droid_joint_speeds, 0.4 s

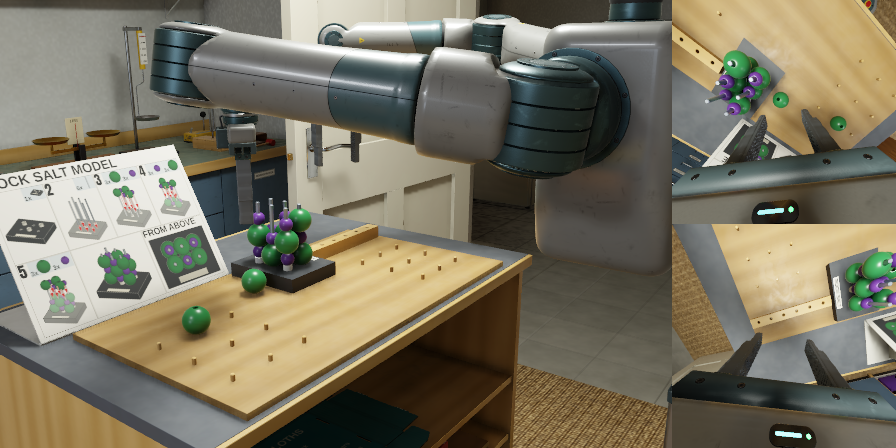R joints 100 30 -98 67 -81 90 -119, 750 -260 215, 0 0 -100, 42 91 0, 80. L joints 98 20 -100 79 -81 85 -75, 690 85 175, 0 0 -100, -73 68 0, 64. Torso joints 750. Base. Camera -219 942 502, 61 -75 -27, -78 -63 -2

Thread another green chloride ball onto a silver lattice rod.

[0.00, 0.00, 0.00, 0.00, 0.00, 0.00, 0.00, 0.38, -0.11, -0.03, -0.07, 0.00, -0.09, -0.14, 0.67, 0.50, 0.000, 0.000, 0.000, 0.000]
